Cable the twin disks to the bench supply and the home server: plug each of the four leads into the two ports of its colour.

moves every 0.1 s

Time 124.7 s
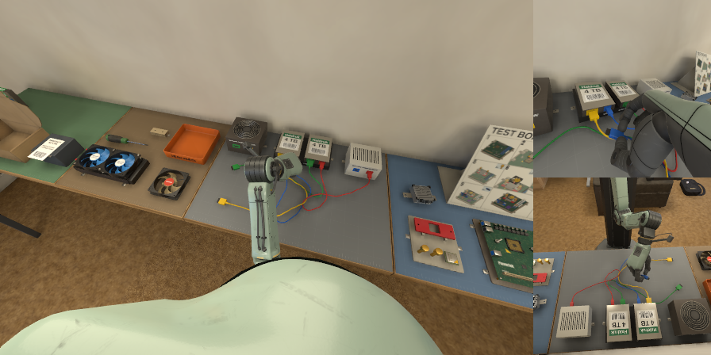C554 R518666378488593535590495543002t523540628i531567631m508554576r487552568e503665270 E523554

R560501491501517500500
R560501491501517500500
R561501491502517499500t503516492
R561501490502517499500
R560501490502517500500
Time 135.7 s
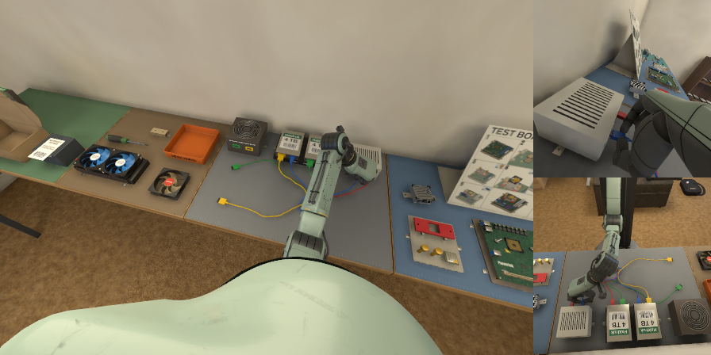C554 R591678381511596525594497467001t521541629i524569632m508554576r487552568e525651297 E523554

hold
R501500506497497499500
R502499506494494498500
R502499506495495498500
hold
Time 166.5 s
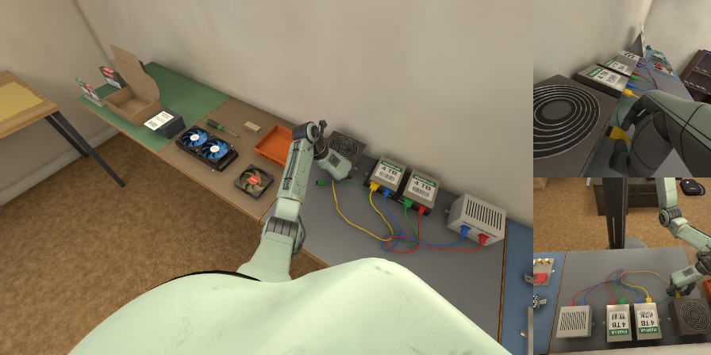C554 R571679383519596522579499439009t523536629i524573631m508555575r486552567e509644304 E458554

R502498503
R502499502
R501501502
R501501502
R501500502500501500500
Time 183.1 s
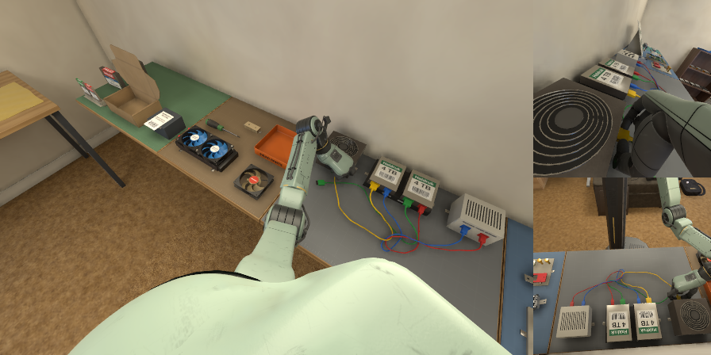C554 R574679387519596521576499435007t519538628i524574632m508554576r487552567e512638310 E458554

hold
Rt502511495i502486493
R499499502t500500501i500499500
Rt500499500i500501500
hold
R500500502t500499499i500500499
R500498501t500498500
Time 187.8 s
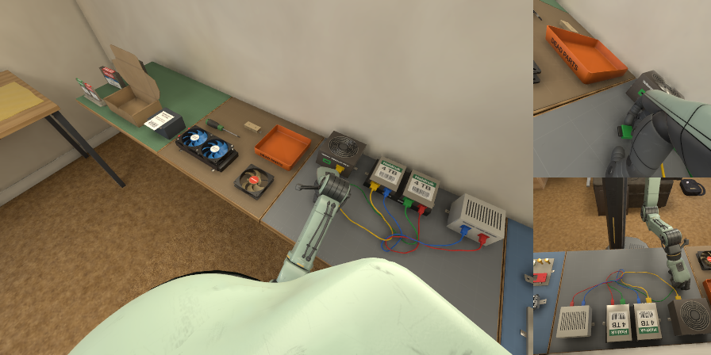C554 R552688370497600508528493596029t522523628i522590630m508552589r487548579e507664267 E458554

R499502495502493511500
R499501495502494510500t500497501
R499502496502494510500
R499502496502494511500
R500502496502495509500
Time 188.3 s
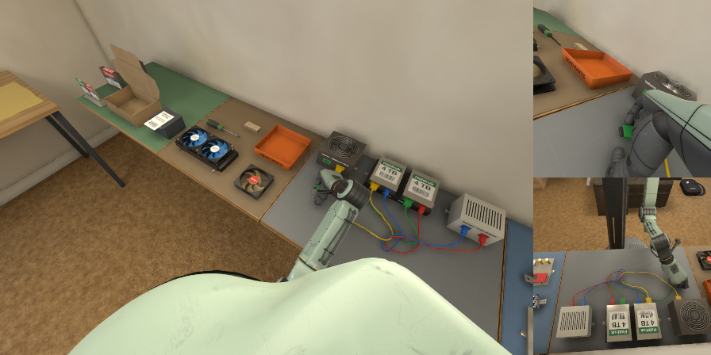C554 R551688368477597510518494598029t523523628i522590630m508552589r487548579e512662268 E458554

R500502496501496507500t499498502
R499502498501497504500
R499502499500499502500
Rt498497501
hold
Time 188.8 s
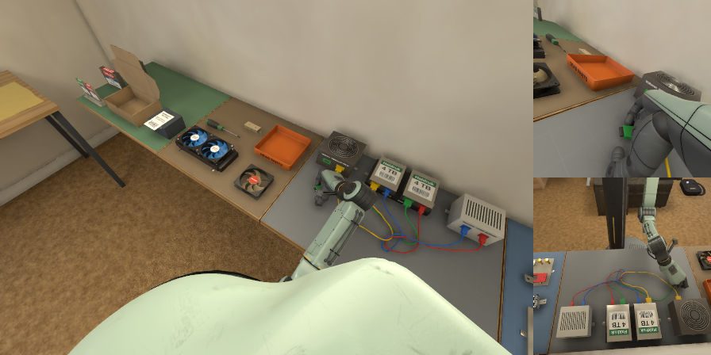C554 R551688368472595510515494599029t522523629i522590630m508552589r487548579e514662269 E458554

R500503499500499500500
R501502501500496500500
R503501503500493500500
R505501504500492500500t498497501
R505500504500491500500
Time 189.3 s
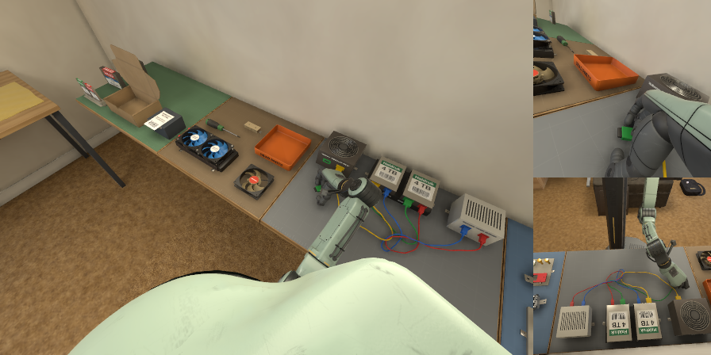C554 R552688369471596506505495600032t522520629i522590630m508552589r487548579e517660272 E458554

R505500504500490500500
R505500504500490500500t498500500
R505500504500490500500t499501500
R505500505500490500500t499502499
R505500505500490500500r500500501
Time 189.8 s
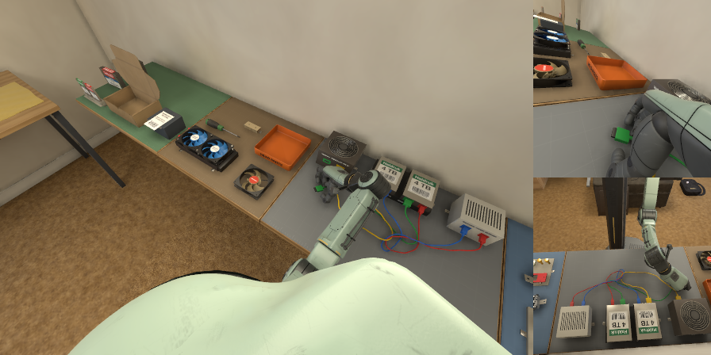C554 R554688371471596501486495599031t521522629i522590630m508552589r487548579e524655278 E458554

R505500504500491500500
R504500503500492500500t501501500
R503500503500493500500
hold
R500499501500499500500
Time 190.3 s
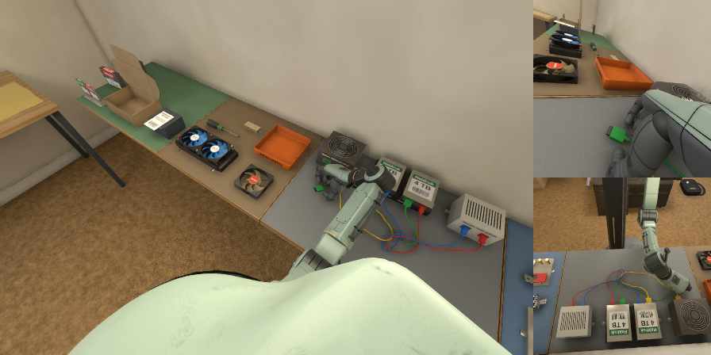C554 R556688372471596497474495597029t522523629i522590630m508552589r487548580e529651283 E458554

hold
Rr499501500
R500500500
Rt500501500i500498500
R500503501500499500500t500504500i500495500
R500505501r501500500
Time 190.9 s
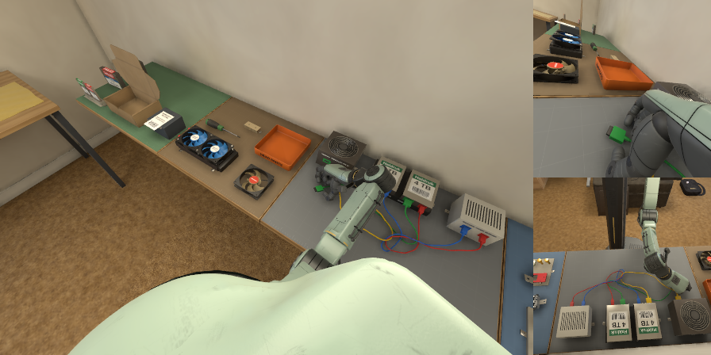C554 R556688372471596497474495596026t522524628i522587630m508552589r486549580e529651283 E458554

R500505501t500505500i501495500
hold
Rt499505501
Rt499505500i500496499m500500499r500500498
Rt499510498i501491497m500500496r500500496
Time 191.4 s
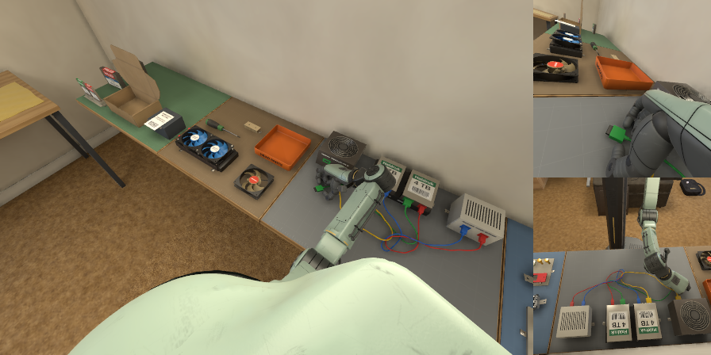C554 R556688373471596497474496596019t523528628i523581630m508552588r487549579e529651284 E458554

Rt500514496i502487495
Rt500515496i502487495m500500496r500500496
Rt501512497i502490496m500500496r500500497
R499501500t501512497m500500496r500500497
R499496500t501513496i502488496m500500496r500500497
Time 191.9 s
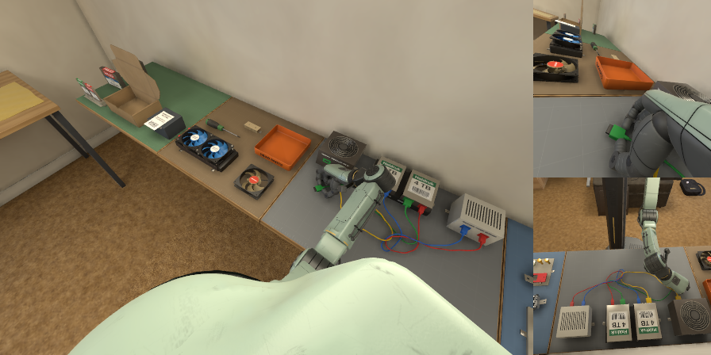C554 R556688372471596497473495596008t523536627i524575628m508552581r487549573e529651284 E458554

R499488501t501513495i502486495m500500496r500501497
R500478501500505501500t501512495i502487495m500500496r500501497
R499472501499511501500t500509497i501490497m500500497r500501497
R498468502499518501500t500507498i501493498m500501498r499501497
R498466504500524501500t500508497i501491497
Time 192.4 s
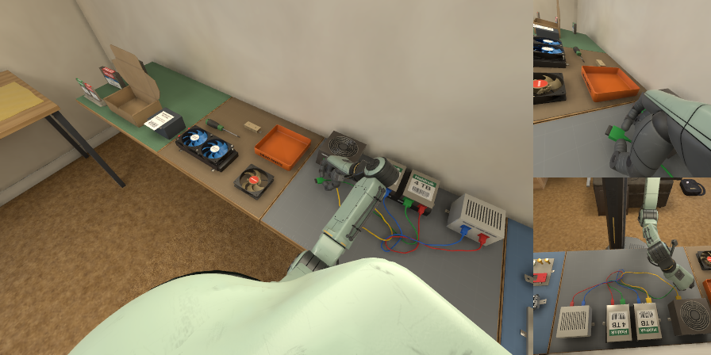C554 R555674374470595502494496600008t522536629i524574631m508553576r486550569e527652282 E458554

R498471505500526502500t501510495i502490495m500501499r500501498
R497478504500527502500t501512495i502488494r500501499
R498487503500527502500t501513494i502487493
R498495501500527502500t502515493i503485492
R498499501500527502500t502516493
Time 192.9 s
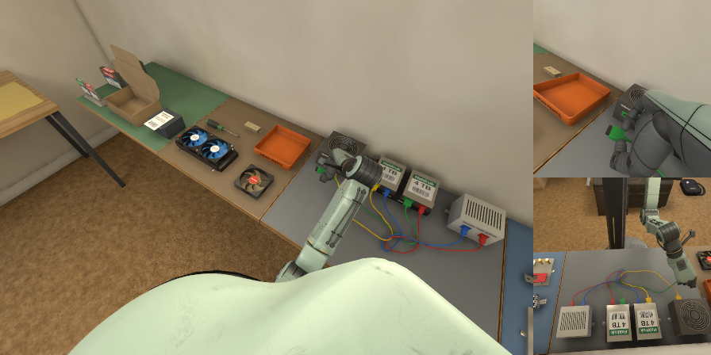C554 R555666376471594518545496589008t523536629i524574631m508554576r486551567e518658277 E458554

R499501501500527501500
R498501501501527501500
R498501501501527501500
R498501501501528501500
R498501501501528501500
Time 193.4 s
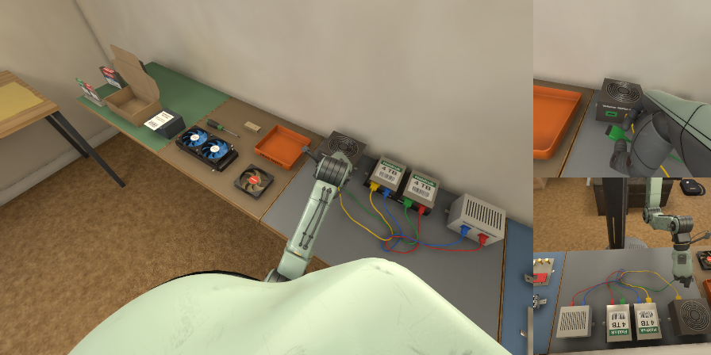C554 R554666377482593533584497554008t523537629i524574631m508554576r486551567e509661274 E458554

R497501501501527501500
R497501502501527501500
R497501502501527501500
R498501502501527501500
R498502502501527500500
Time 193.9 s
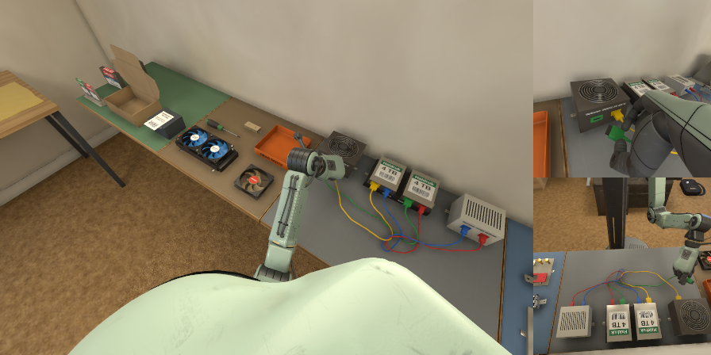C554 R554667378500591541600498505008t523537629i524574631m508554576r486551567e503661278 E458554

R497503503501528500500
R497507505501528500500
R498513507501527500500
R499521510501526500500
R500525513501525500500
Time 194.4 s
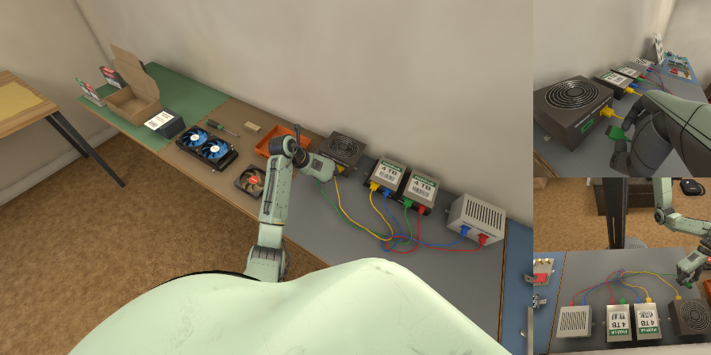C554 R554674382521590538589499455008t523537629i524574631m508554576r486551567e499656290 E458554

R504523516501520500500
R508517519501514500500
R510508517500508500500
R509502514
R506500508
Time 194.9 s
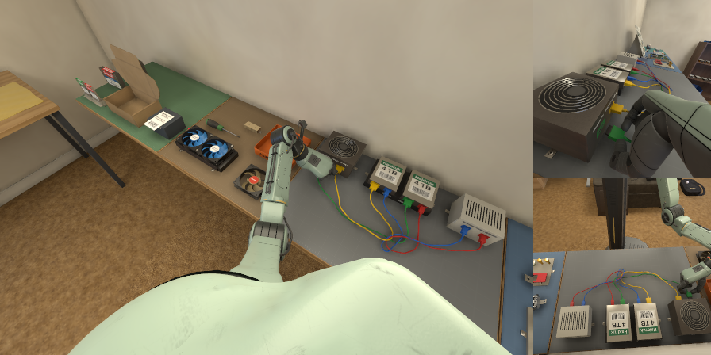C554 R559680391528590534579498439008t523537629i524574631m508554576r486551567e501647303 E458554

R502499503t501512494i502488494
Rt500508496i501492496m500501499r500501499
Rt500507497i501493497
R500500500500500501500
R500498500494499505500t501507497m500500501r500500501
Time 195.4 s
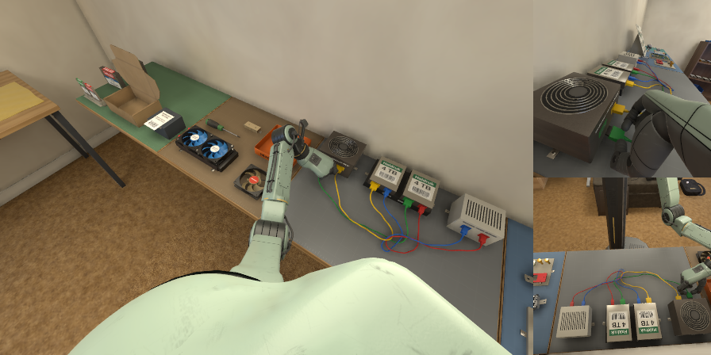C554 R559680391526591533579499439009t522536629i524574631m508555575r486552566e502646304 E458554

R500496501488498509500
R501495503488499509500t501509496i501491496
R503496503492499506500t501508496i501492496
R503497503496499503500t501507497i501493497
R502498503
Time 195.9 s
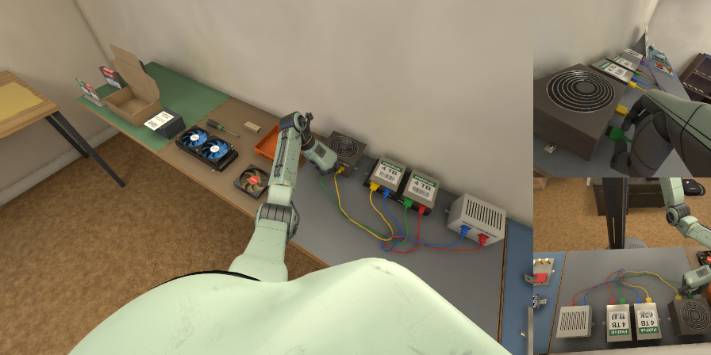C554 R559679392515597519581499441009t522536629i524574631m508555576r486552567e506638312 E458554

R501500502
R501501502
R501500502500501500500
R501500502
R501500503500502500500t502508497i502491496
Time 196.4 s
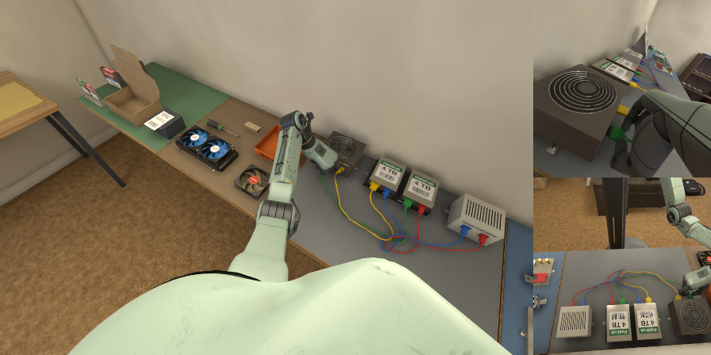C554 R560679393515597519580499440009t521536629i524574631m508555576r486552567e506637314 E458554

R502500503500503500500t502510496i502490495
Rt502512495i502488494
Rt503513494i502487493
Rt504515493i503485492
Rt504516493
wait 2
R501500501500499500500
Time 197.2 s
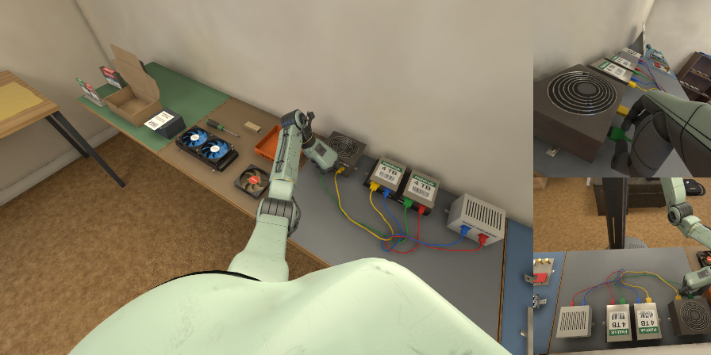C554 R560679393515597518579499439009t521537629i524574631m508555576r486552567e507635315 E458554

R501500500
R502500500
hold
hold
hold
R501500502500501500500
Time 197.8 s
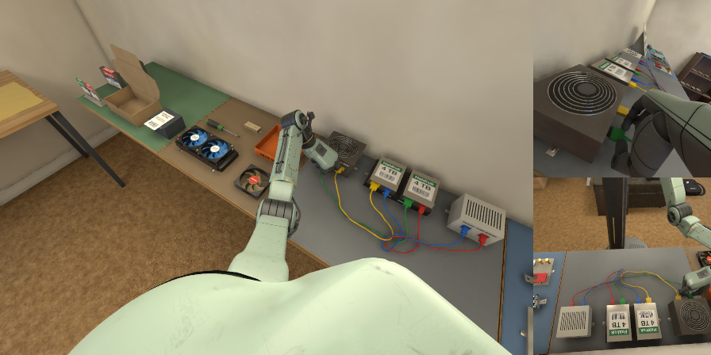C554 R560679393515597518579499439009t521537629i524574631m508555576r486552567e507636314 E458554

hold
hold
R502499502498501501500
R502498502497501502500t505523488i504478487m500499500r500499500
R502499502498501502500t506526486i505475484
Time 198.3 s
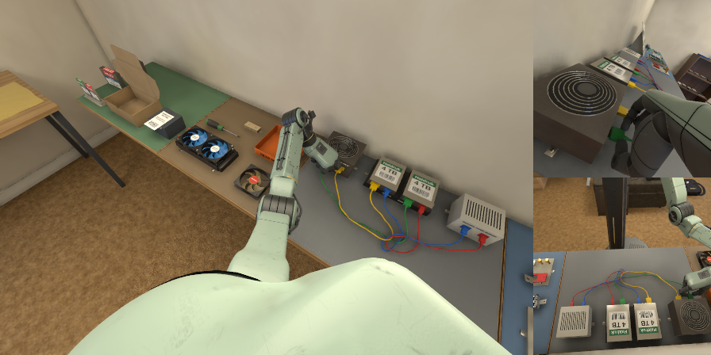C554 R560678393514598515578499438008t521537629i525574631m508554576r486552568e507634316 E458554

Rt506528485i505474483
R502500504i504473483
R503500503
R503500503500501500500
R503500504
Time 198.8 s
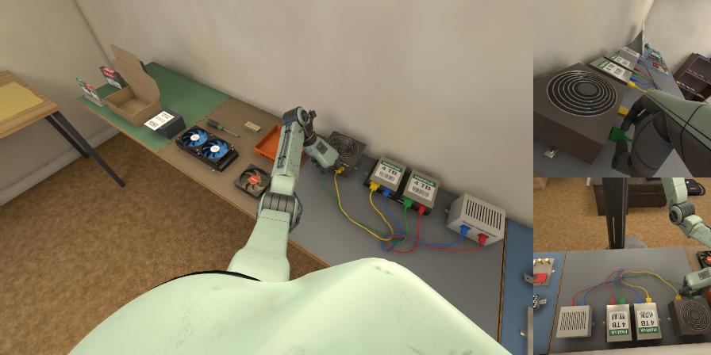C554 R561678393513598515578499437008t520537629i524574631m508554576r486551568e508633317 E458554

R504500505
hold
hold
hold
R503500505501504500500
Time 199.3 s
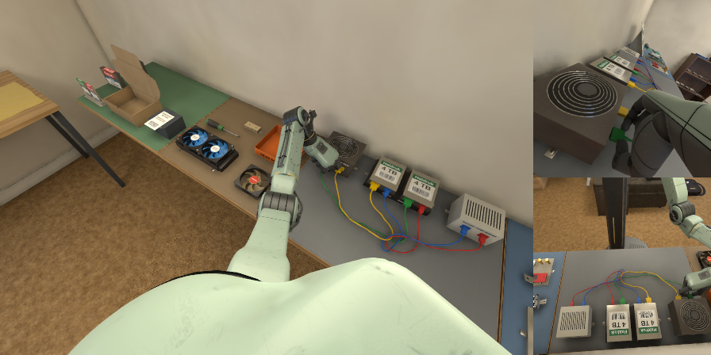C554 R561678393513598515577499436008t520537629i524574632m508554576r486551568e508632318 E458554

R502500506501507501500
R502500506501506501500
R503500505t509528484i506473482
hold
hold
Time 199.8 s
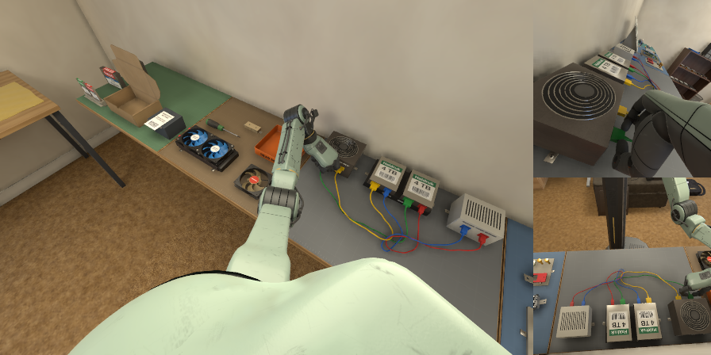C554 R560678394514598514573500431008t519537629i524574632m508554576r486551568e509629320 E458554

R504500504499494498500
R505500504498490496500
R504500504499493497500
hold
hold
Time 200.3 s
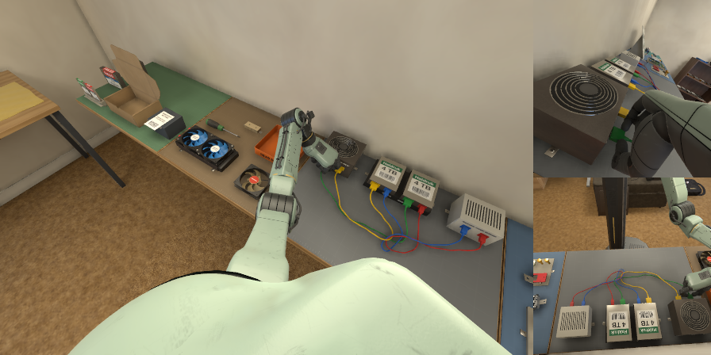C554 R561678393516598514579496439008t520537629i524574632m508554576r486551568e507633317 E458554

R503500504500500500500
R503500505500501500500
R503500505503505501500
R502501505506508501500
R502501505504506501500
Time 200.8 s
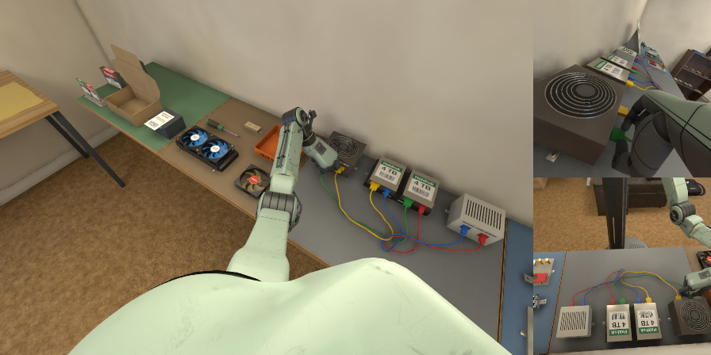C554 R561679394516597517574499433008t520537629i524574632m508554576r486551568e508632318 E458554

R503500505
hold
hold
R504499505497496500500
R505498505493492501500
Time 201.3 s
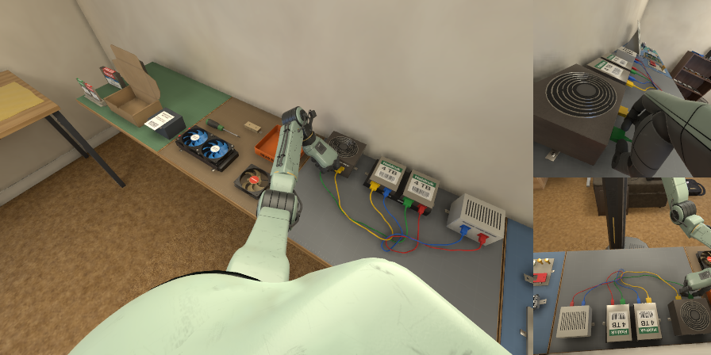C554 R561679394515598514576497436008t520537629i524574632m508554576r486551568e508631319 E458554

R505498505495494501500
hold
R504500505500499500500
hold
R503500505
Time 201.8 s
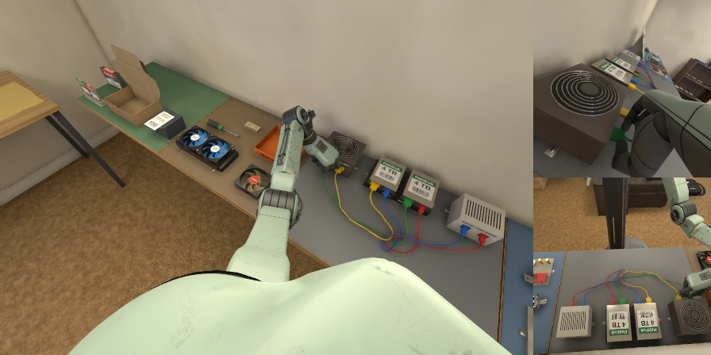C554 R561678394514598511579496439008t520537629i524574632m508554576r486551568e508631319 E458554

R503500505501501500500
R503501505503504500500
R502501506505507501500
R503501506504506501500
Rt505528484
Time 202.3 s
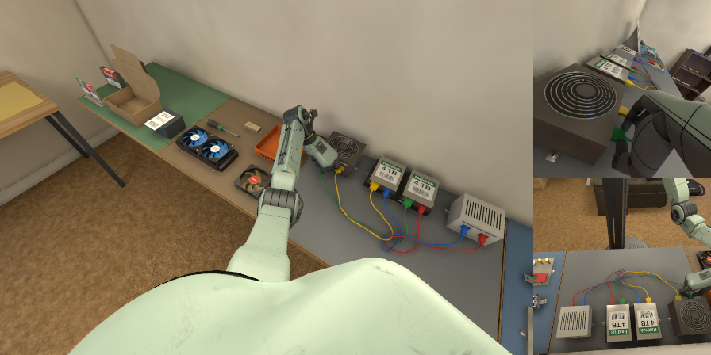C554 R561679394514598515574500433008t520537629i524574632m508554576r486551568e508630320 E458554

hold
hold
hold
hold
R502499503499495498500
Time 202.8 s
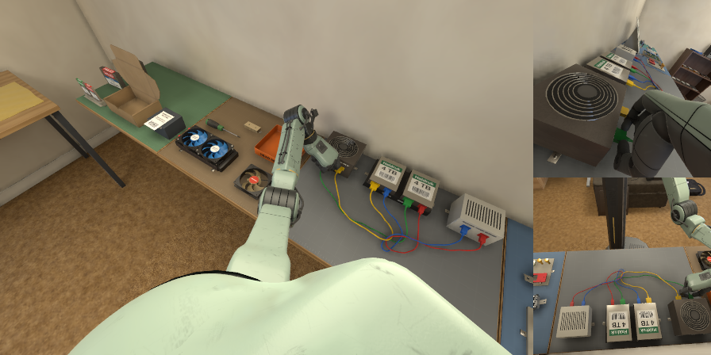C554 R561678394515598515574499433007t517538629i523574632m508554576r486551568e508630320 E458554

R503499503498492497500
R503500503498494498500
hold
hold
R501501504503505500500
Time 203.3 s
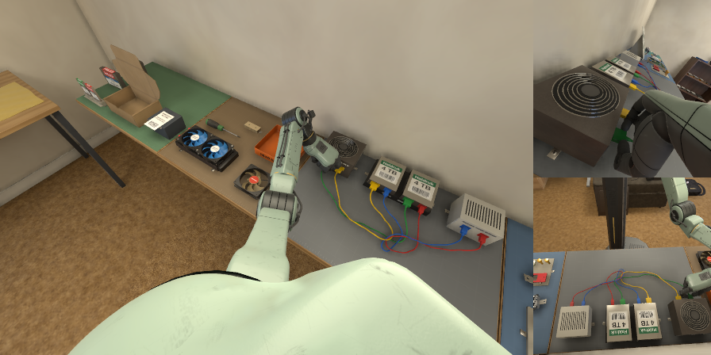C554 R562678394516598514578496438007t517538629i523574632m508554576r486551568e507632318 E458554

R500501505506509501500
R501501505504507501500
Rt509527484
hold
hold
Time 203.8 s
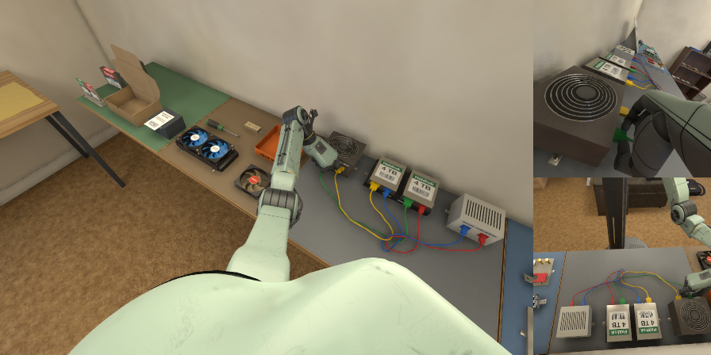C554 R561679395517597517573500431007t517538629i523574632m508554576r486551568e508630319 E458554

R503499505496496500500
R504498505493493501500
R504498505495494501500
hold
hold
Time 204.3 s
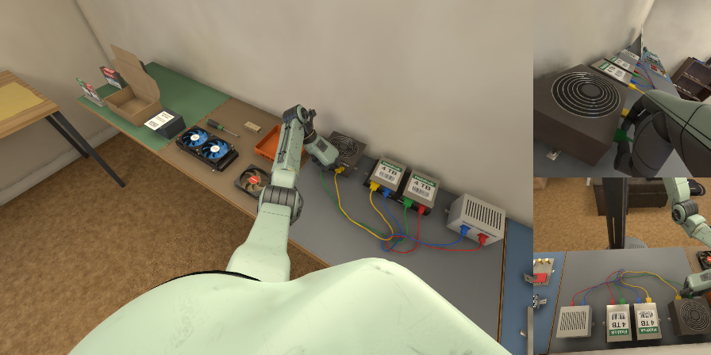C554 R562678394515598511578496437007t517538629i523575632m508554576r486551568e508629321 E458554

R502501506503505500500t510527484
R502501506506509501500
Rt508527484
R503500506502502500500
hold
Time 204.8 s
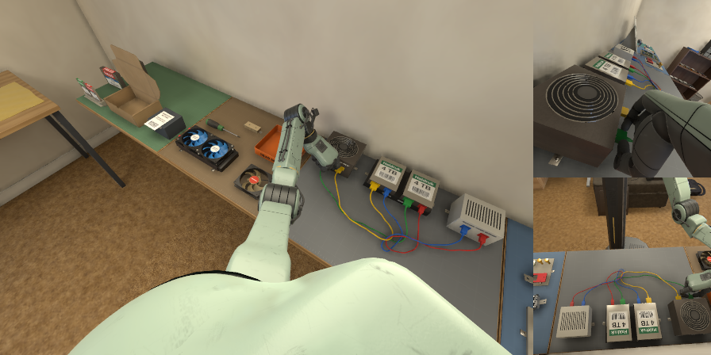C554 R561678395515598515572500430007t517538628i523575632m508554576r486551568e509628321 E458554

hold
R504500505499495499500
R505500505497491497500
hold
R503500505500498499500
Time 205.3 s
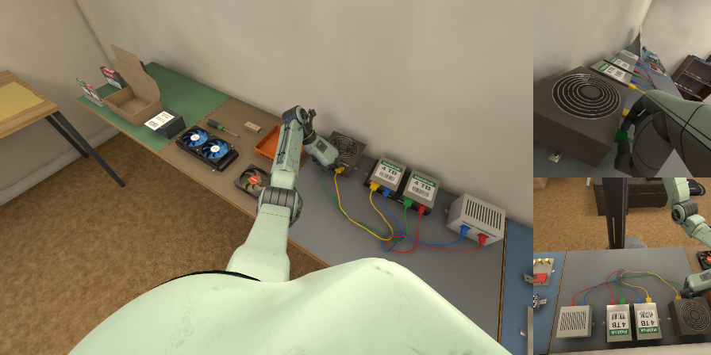C554 R562678395517598514577496436007t517538628i523575632m508554576r486551568e508629320 E458554

R503501505500499500500
hold
R503500505501500500500
R502501506503504500500
R502502506505507501500
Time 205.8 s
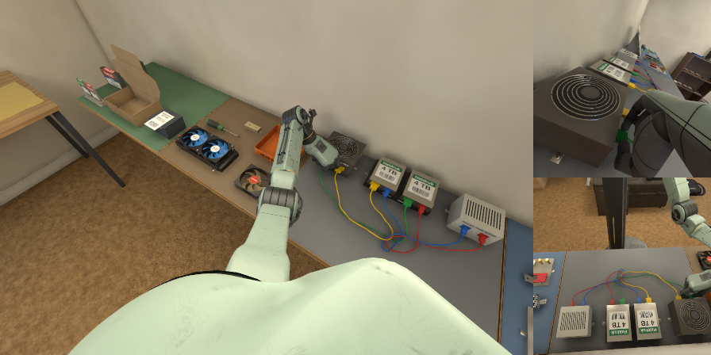C554 R562678396517597516575498433007t517538628i523575632m508554576r486551568e508629320 E458554

R502502506504505501500
R502501503
hold
R501501502
hold
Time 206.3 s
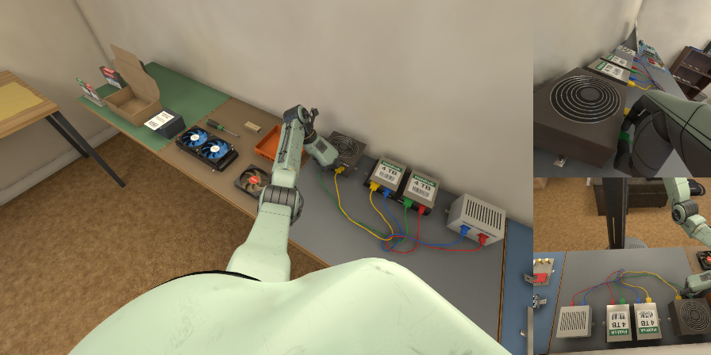C554 R562679396517597518573500431007t518538628i523575632m508554576r486551568e508629320 E458554

hold
R503500504498496501500
R505499506497493501500
R504500505498494501500
hold
